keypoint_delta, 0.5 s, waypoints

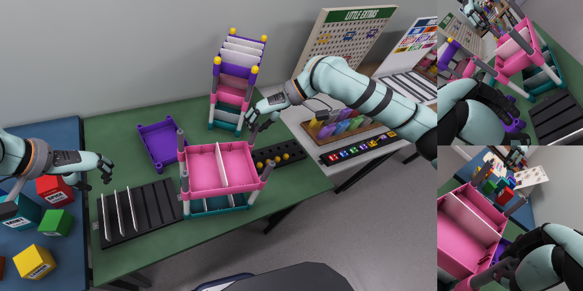R 151 410 388, -9 100 0, -100 -9 -5, 8, tips 17 32 102, 20 54 105, 4 52 102. L -214 419 206, 0 100 0, -79 0 -61, 21, tips 13 -22 105, 18 -56 105, 3 -56 105. Base. Camera 1437, 8 79 61, 99 -11 0

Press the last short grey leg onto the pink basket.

R501513500491499498507501499t500523487i498486495m500488493 L500500500t500500500m500500500 B500500500
